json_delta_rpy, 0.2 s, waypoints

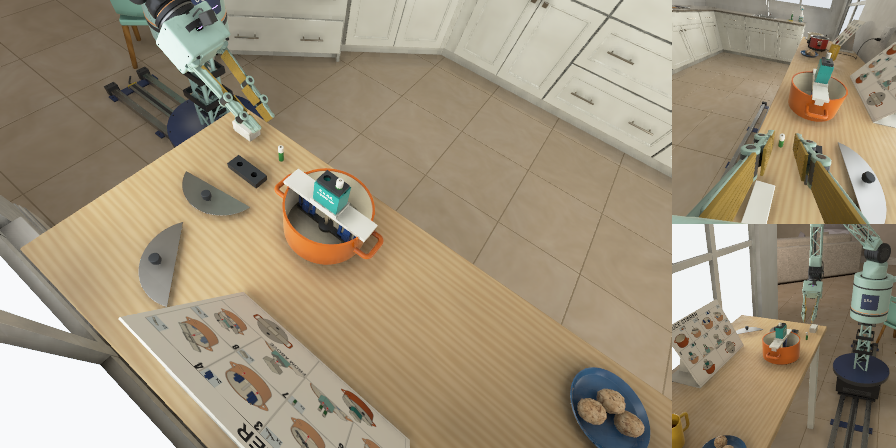R 715 -323 975, 77 9 -64, 12 -99 1, 38. Base. Camera 1190 -725 1539, -23 45 -86, 78 61 12

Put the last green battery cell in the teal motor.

{"arm": {"position": {"x": 9.5, "y": 3.2, "z": -13.7}, "rotation": {"roll": 0.2, "pitch": 0.5, "yaw": 0.3}}}
